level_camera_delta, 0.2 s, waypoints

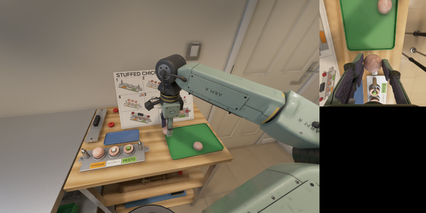R 34 355 324, 1 100 0, 16 0 -99, 40. Base. Camera 475, 0 60 80, 100 0 0

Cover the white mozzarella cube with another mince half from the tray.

R445501489500500501499 B500500500
